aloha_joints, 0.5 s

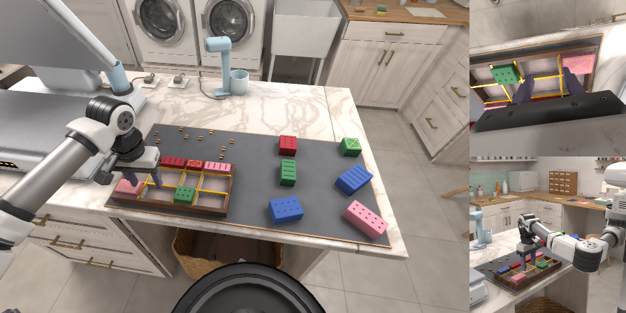R joints -104 89 82 119 87 97 -20, 544 295 964, 0 1 -100, -8 100 1, 57. Torso joints 661. Base. Head 9 49. Camera 248 12 1450, 65 10 -75, 15 -99 0
[-1.807, 1.559, 1.439, 2.082, 1.523, 1.689, -0.356, 0.52, 0.661, 0.000, 0.000, 0.000, 0.150, 0.849]

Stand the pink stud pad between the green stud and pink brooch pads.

[-1.620, 1.585, 1.429, 2.352, 1.458, 1.661, -1.022, 0.52, 0.661, 0.000, 0.000, 0.000, 0.150, 0.849]
